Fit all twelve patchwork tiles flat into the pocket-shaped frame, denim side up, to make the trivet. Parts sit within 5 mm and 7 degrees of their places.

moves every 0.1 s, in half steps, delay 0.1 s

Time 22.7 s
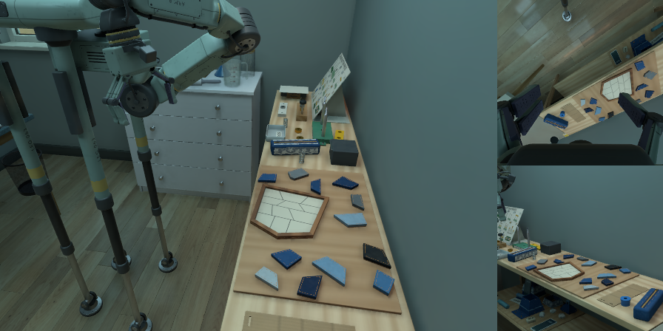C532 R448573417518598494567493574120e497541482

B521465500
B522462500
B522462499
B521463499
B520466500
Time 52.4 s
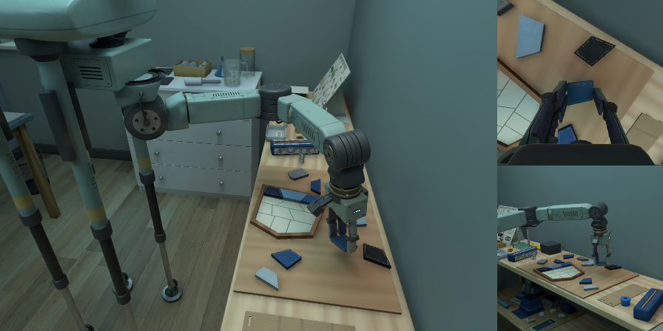C532 R558639391515599506541499409045e522586474

R443500559501404502500e486466541
R442500562499402503500e481458546
R442502562499404503500e479466550
R441504560501404502500e478488552
R442506557501406502500e475500556
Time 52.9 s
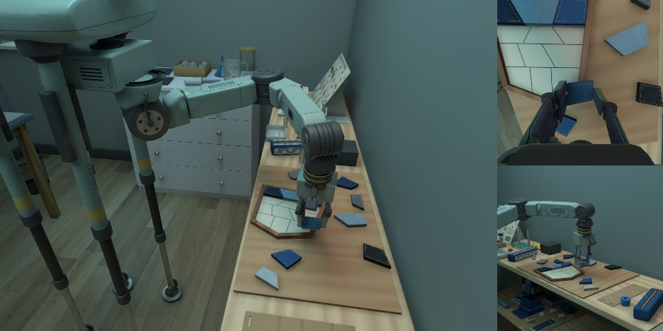C532 R542639408505599515597499476045e517578487

R443506559499404503500
R441506560499402503500
R443506559501404502500
R444508556501406502500
R451508548499418503500
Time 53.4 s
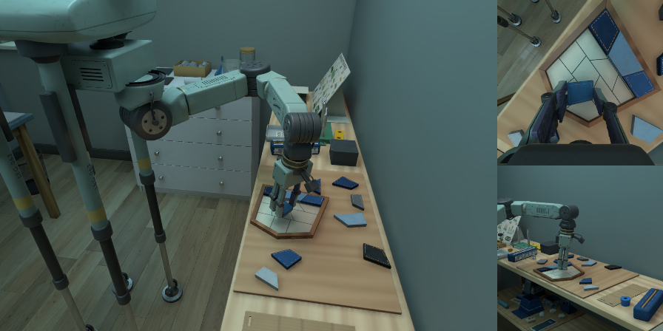C532 R526640424491599513579499562045e508578504

R459510542501430502500
R472510528501452502500
R485510515500474500500
R495506507500490500500
hold
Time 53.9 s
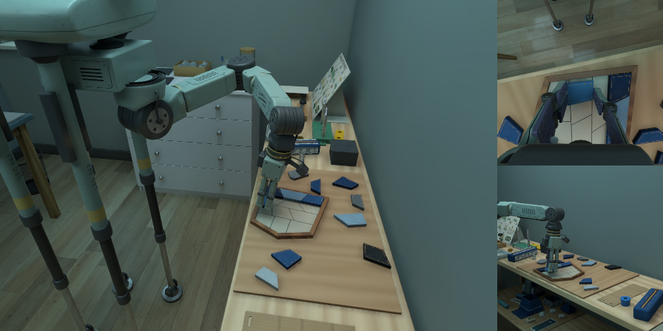C532 R517643434485599505534500594045e497578516

R500500500
R500500500500500500500
R500502500
R500504500
R499508498
R501512497
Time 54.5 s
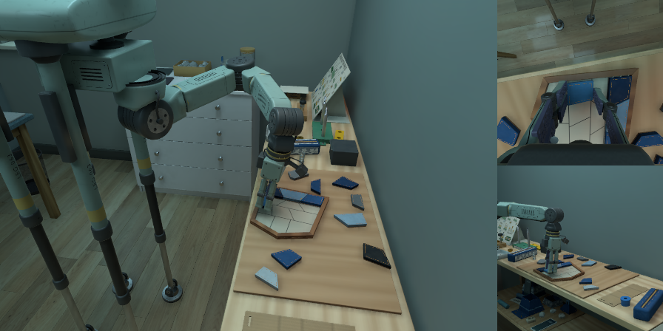C532 R516644434485599505533500594045e497578517

R502516499
R501514502
R500512500
hold
R500502500
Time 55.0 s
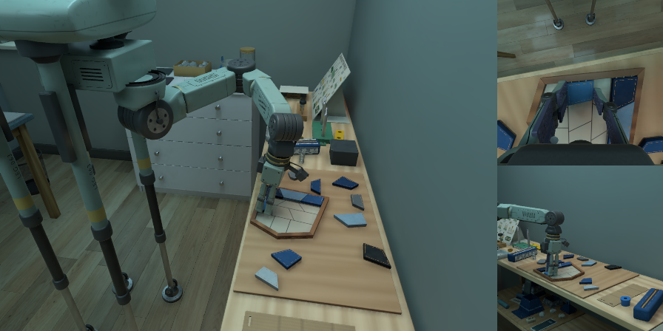C532 R517648434485599505533500594045e497580516

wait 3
R500500500501500502510
R500500500501500502506e502506499
R500500500500500500500e499508503
hold
hold
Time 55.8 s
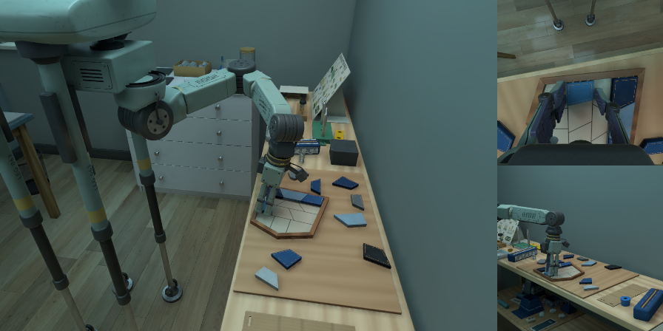C532 R517648434484599506533500594051e498581516

R500494500
R500488500
R500486500
R500488500
R505488497500508500500
